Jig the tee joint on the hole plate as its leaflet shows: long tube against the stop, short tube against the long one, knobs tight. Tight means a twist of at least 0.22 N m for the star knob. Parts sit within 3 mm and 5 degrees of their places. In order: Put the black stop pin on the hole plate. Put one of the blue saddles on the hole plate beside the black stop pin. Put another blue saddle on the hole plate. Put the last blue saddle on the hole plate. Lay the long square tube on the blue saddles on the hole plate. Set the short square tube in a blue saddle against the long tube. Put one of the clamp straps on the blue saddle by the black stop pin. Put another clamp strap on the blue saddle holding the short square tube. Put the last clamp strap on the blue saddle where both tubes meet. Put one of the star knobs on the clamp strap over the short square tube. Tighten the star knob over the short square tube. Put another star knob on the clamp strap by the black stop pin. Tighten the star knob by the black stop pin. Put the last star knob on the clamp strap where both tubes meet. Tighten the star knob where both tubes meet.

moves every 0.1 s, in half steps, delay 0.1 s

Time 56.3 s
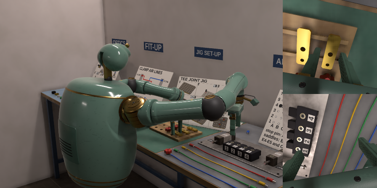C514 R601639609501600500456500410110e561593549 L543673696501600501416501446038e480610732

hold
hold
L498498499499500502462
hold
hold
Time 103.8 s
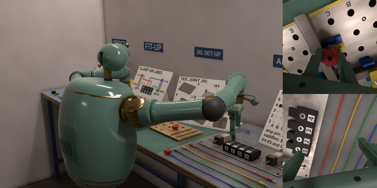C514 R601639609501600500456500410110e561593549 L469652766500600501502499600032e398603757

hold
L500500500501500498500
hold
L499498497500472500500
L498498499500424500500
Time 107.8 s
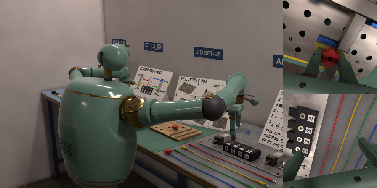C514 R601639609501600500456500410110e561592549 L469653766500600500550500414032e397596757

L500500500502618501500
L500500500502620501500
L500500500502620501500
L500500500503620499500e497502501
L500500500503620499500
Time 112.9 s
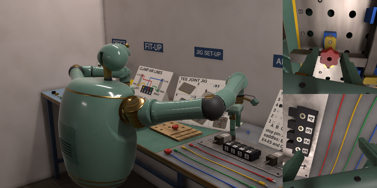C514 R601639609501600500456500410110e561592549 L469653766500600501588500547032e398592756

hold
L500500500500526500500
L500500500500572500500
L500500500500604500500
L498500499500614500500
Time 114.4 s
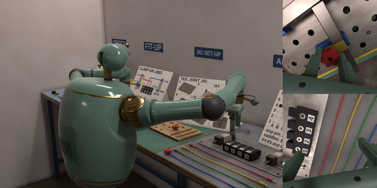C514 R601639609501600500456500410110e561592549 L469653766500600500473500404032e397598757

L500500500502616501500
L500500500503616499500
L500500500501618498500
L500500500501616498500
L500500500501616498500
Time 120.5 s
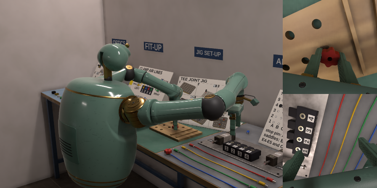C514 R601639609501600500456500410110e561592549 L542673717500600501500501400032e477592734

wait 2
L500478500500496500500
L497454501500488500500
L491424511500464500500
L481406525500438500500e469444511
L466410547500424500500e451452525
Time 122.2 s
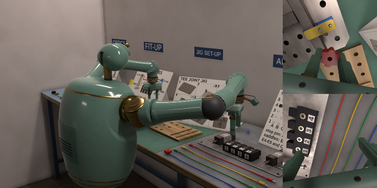C514 R601639609501600500456500410110e561592549 L509645764500600501599500511032e436581755

L432492598500418500500e448520516
L432492598502418501500e455514510
L430494597502418501500
L434494592500424500500
L443500582500432500500
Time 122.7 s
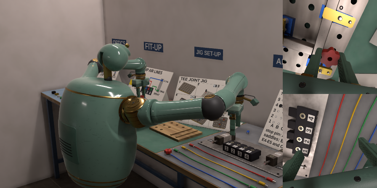C514 R601639609501600500456500410110e561592549 L490643790500600500565500576032e425585757

L464518550502458501500
L488532519502484501500
L499524502
L501508498
hold
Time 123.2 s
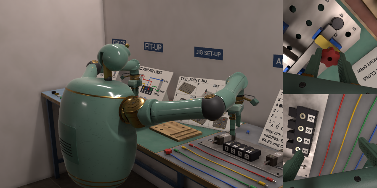C514 R601639609501600500456500410110e561592549 L484648799500600500544500590032e424587758

hold
hold
hold
L501498498
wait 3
L500506500
L498514499
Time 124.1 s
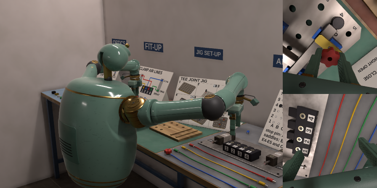C514 R601639609501600500456500410110e561592549 L484648799500600500544500590032e425587758

L498514499
L500508500
L500508500
L498510499
L498510499
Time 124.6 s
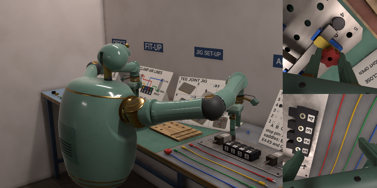C514 R601639609501600500456500410110e561592549 L484651799500600501544500590032e424589758

hold
hold
L500504500500548500500
L500504500500598500500
L500504500500618500500
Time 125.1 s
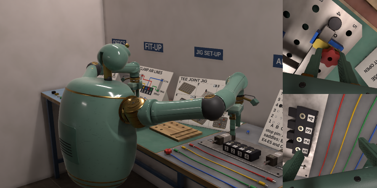C514 R601639609501600500456500410110e561592549 L484652799500600501571500570032e424590759

L500504500500620500500e498514504
L500504500500620500500
L500504500500620500500
L500504500500620500500
L500504500500622500500
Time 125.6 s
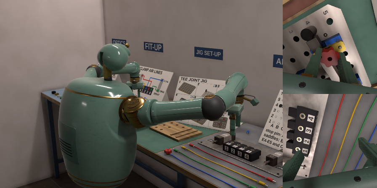C514 R601639609501600500456500410110e561592549 L484652799500600501595500469032e423595760

L500504500500620500500
L500504500500622500500e499514502
L500504500500620500500
L500504500500620500500
L500504500500622500500
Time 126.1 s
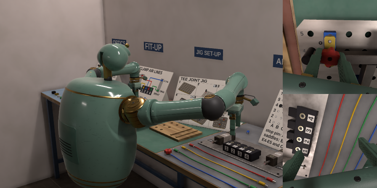C514 R601639609501600500456500410110e561592549 L484652799500600500517500402032e423599760

L500504500500622500500
L500504500500620500500
L500504500500620500500e500510500
L500504500500620500500
L500504500500620500500
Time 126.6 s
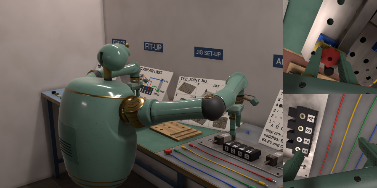C514 R601639609501600500456500410110e561592549 L484652799500600500421500439032e423602760

L500504500500622500500
L500504500500622500500
L500504500500620500500
L500504500500620500500
L500504500500622500500e500512500
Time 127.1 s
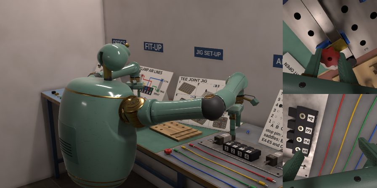C514 R601639609501600500456500410110e561592549 L484652799499600500409499542032e424607760

L500504500500614500500
L500504500500572500500
hold
L500504500500506500500
hold
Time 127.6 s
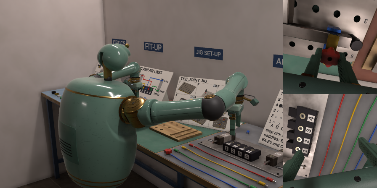C514 R601639609501600500456500410110e561592549 L484652799499600501444499583032e424608760

hold
L500504500500500500512
hold
hold
hold
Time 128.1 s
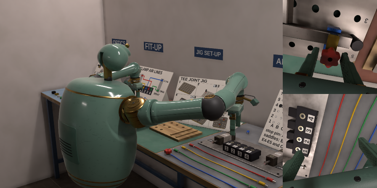C514 R601639609501600500456500410110e561592549 L484653799499600500444499583044e424609760

L499496497500492500500
L498498499500450500500
L500498500500406500500
L500500500500382500500
L500498500501378498500
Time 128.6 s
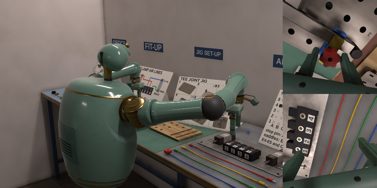C514 R601639609501600500456500410110e561592549 L484652799499600500408499540044e424607761

L498498499500376500500
L498498499500378500500e498480499
L501500498500378500500
L498498499500378500500
L498498499500376500500
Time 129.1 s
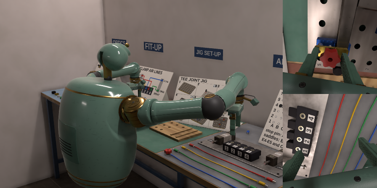C514 R601639609501600500456500410110e561592549 L484652799500600500425500434044e423603760

L500498500500378500500
L500498500500378500500
L498498499500378500500e500482500
L498500499500378500500
L500500500500378500500
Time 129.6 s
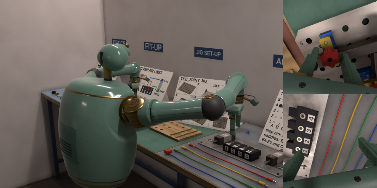C514 R601639609501600500456500410110e561593549 L484653799499600501526501403044e423599760

L501498498500376500500
L499498497500376500500e502480496
L498498499500376500500
L498498499500378500500
L498500499501378498500
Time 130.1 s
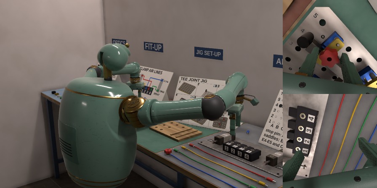C514 R601639609501600500456500410110e561592549 L484652799499600500598501483044e424594760

L500498500501378498500e502476496
L498498499500378500500
L500496500500380500500
L498500499500394500500
L500498500501416498460
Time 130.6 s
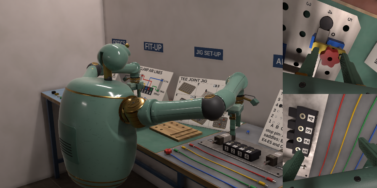C514 R601639609501600500456500410110e561592549 L484652799499600500562500578044e425590759

L498498499500452500460
L498498499500482500490
L501498498500498500490
L501498498500510500490
L501498498500550500500
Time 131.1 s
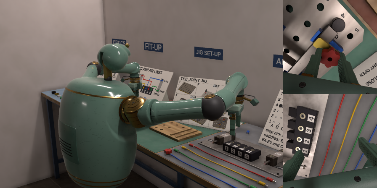C514 R601639609501600500456500410110e561592549 L484652799499600500546500589032e425589759

L500498500500592500500
L500498500500614500500
L498498499501618498500e494512504
L498498499501620498500
L501498498500620500500
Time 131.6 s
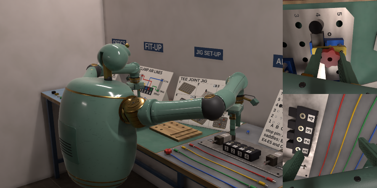C514 R601639609501600500456500410110e561592549 L484652799500600501599500512032e423593759

L501498498500620500500
L501498498500618500500
L501498498498620499500
L500498500498618499500
L501498498500618500500e499512502
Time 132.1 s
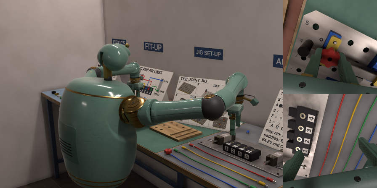C514 R601639609501600500456500410110e561592549 L484652799499600500556501417032e423598760

L501498498500618500500
L501498498500620500500
L501498498498620499500
L499498497500620500500
L501498498500620500500e500508500
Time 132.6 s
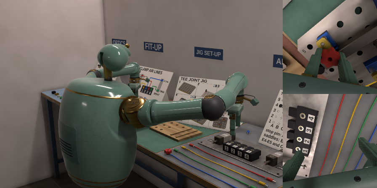C514 R601639609501600500456500410110e561593549 L484652799500600501453501412032e423602760

L501498498500620500500
L501498498500620500500
L499498497500620500500
L499498497498620499500
L499498497498618499500
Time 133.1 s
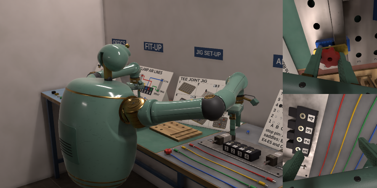C514 R601639609501600500456500410110e561593549 L484653799500600501400500501032e423606761

L501498498500620500500
L501498498500620500500e504508500
L501498498500610500500
L499498497500570500500
L498498499500528500500
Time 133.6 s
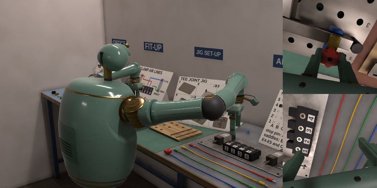C514 R601639609501600500456500410110e561592549 L484653799499600501442499582032e424608760

hold
hold
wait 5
L498498499500500500512
hold
hold
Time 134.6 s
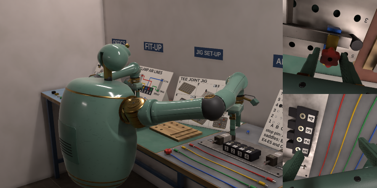C514 R601639609501600500456500410110e561592549 L484652799500600500445499583044e424608761

L498498499
L498498499500472500500
L498498499500426500500
L500500500500392500500
L501498498500378500500
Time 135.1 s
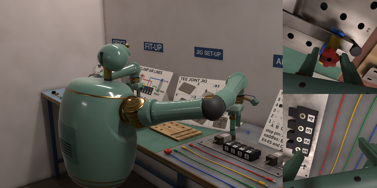C514 R601639609501600500456500410110e561592549 L484652799500600500413500550044e423607761

L499498497500378500500
L498498499500378500500
L498500499500376500500e498480499
L500498500500378500500
L500498500500376500500
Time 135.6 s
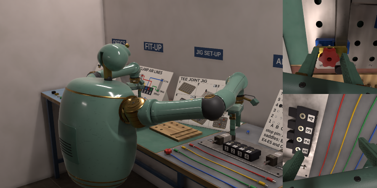C514 R601639609501600500456500410110e561592549 L484652799500600500417500444044e423603760

L500500500500376500500
L500500500500376500500
L498498499500378500500
L498498499500378500500e499478497
L498498499500378500500
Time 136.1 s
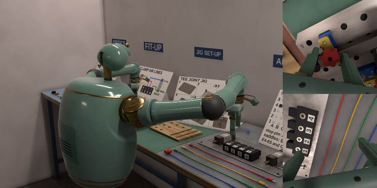C514 R601639609501600500456500410110e561592549 L484653799500600501515501401044e423599760

L498498499500376500500
L501498498500378500500
L501498498500378500500
L498498499500378500500
L498500499501376498500
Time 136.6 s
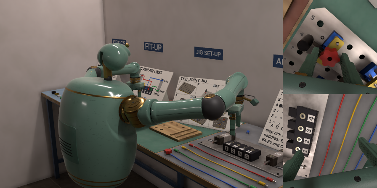C514 R601639609501600500456500410110e561592549 L484652799499600500596501472044e423595760

L498498499501378498500e501480498
L498498499500378500500
L500498500500378500500
L500500500500388500500
L500498500501404498500
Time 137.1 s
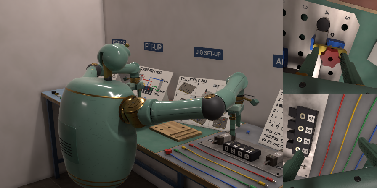C514 R601639609501600500456500410110e561592549 L484652799499600501576500566044e424591759

L498498499500432500460e502484496
L498498499500468500460
L498500499500492500468
hold
L501500498500528500500
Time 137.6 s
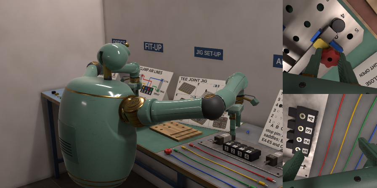C514 R601639609501600500456500410110e561592549 L484652799500600500544500590032e425589758

L501500498500574500500
L498500499500606500500
L498500499500618500500
L498500499500618500500
L499500497500620500500
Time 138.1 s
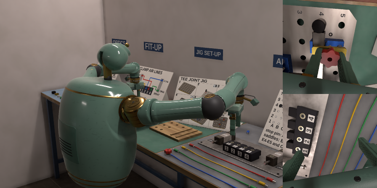C514 R601639609501600500456500410110e561592549 L484652799499600501594500533032e424592759

L499500497500620500500e498514504
L498500499500620500500
L498500499498620499500
L498500499500618500500
L498500499500618500500e499512502
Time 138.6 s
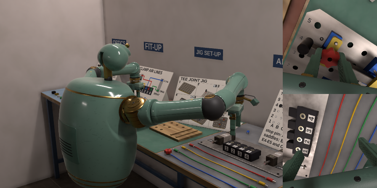C514 R601639609501600500456500410110e561592549 L484652799500600501565501424032e423598760

L498500499500620500500
L498500499500620500500
L498500499500620500500
L498500499500618500500
L498500499500618500500e502510501
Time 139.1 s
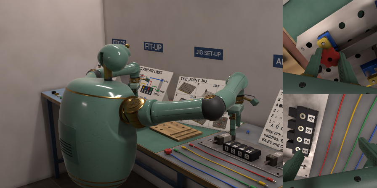C514 R601639609501600500456500410110e561593549 L484653799500600500473500404032e423601760

L498500499500620500500
L498500499500620500500
L498500499502618501500
L498500499502618501500
L497500501500620500500
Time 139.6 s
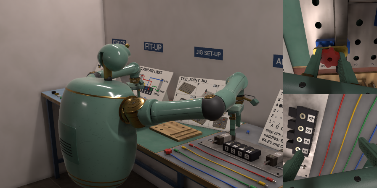C514 R601639609501600500456500410110e561592549 L484653799500600500401500490032e423605761

L499500502500620500500e503508499
L500500500502618501500
L500500500502620501500
L500500500500594500500
L500500500500548500500
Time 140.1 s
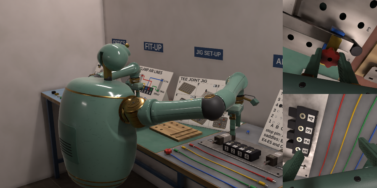C514 R601639609501600500456500410110e561592549 L484653799500600500435499576032e423608760

hold
hold
L500500500500500500512
hold
hold
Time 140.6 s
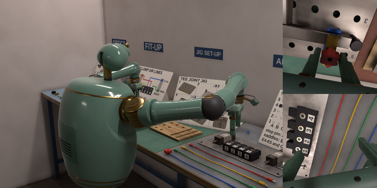C514 R601639609501600500456500410110e561592549 L484653799500600500445500583044e424609760

hold
L498498499500490500500
L498498499500450500500
L498498499500406500500
L501498498500382500500
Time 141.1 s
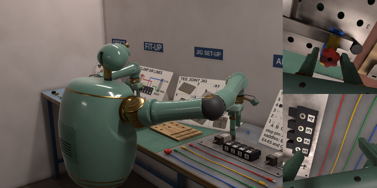C514 R601639609501600500456500410110e561592549 L484653799500600500419500559044e423608760

L501498498500378500500
L500498500500376500500
L498500499500376500500e496480500
L498500499500378500500
L498498499500378500500
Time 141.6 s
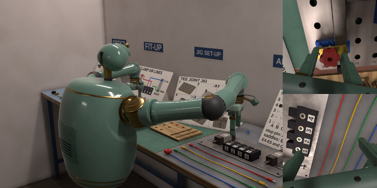C514 R601639609501600500456500410110e561592549 L484653799500600500412500453044e423603760

L498498499500378500500
L500498500500376500500
L500498500500378500500
L500498500500378500500e503480499
L498500499500378500500
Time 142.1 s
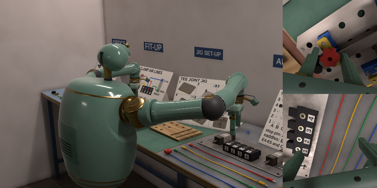C514 R601639609501600500456500410110e561592549 L484653799500600501505501400044e423600760

L498498499500378500500
L498498499500378500500
L500498500500378500500
L500500500500378500500
L498500499500378500500e502480496
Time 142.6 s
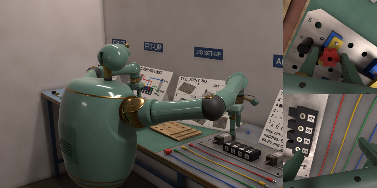C514 R601639609501600500456500410110e561592549 L484653799499600501592501461044e423596760

L499498497501378498500
L499498497501378498500
L498500499500378500500
L500498500500380500500e506478496
L500498500500394500500
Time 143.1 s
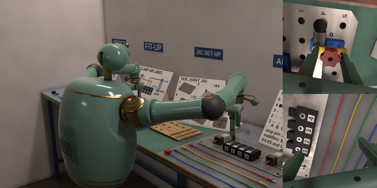C514 R601639609501600500456500410110e561592549 L484653799499600501575500566044e424591759

L498498499501416498460
L498500499500452500460
L498500499500482500467
hold
L498500499500508500500
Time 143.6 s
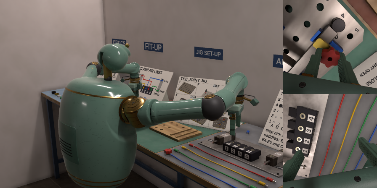C514 R601639609501600500456500410110e561592549 L484653799500600501544500590032e424589759

L498500499500550500500
L498500499500594500500
L498500499500616500500
L498500499500618500500
L498500499500620500500e498514504
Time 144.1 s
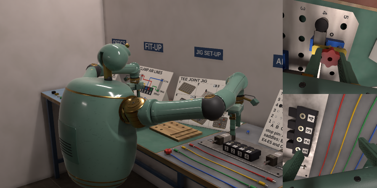C514 R601639609501600500456500410110e561592549 L484653799500600501594500533032e423593759

L500500500500618500500
L500500500499618502500
L498500499500620500500
L498500499500618500500
L498500499499620502500e502512501
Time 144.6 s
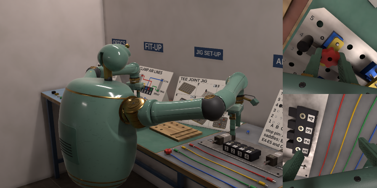C514 R601639609501600500456500410110e561593549 L484653799500600500573500432032e422597760

L500500500500620500500
L500500500500620500500
L500500500500618500500
L500500500500620500500
L498500499502620501500e500506500
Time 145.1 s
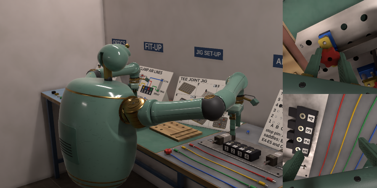C514 R601639609501600500456500410110e561593549 L484653799500600500473500404032e423602760

L498500499502620501500
L498500499500618500500
L500500500500618500500
L500500500500618500500
L500500500500618500500
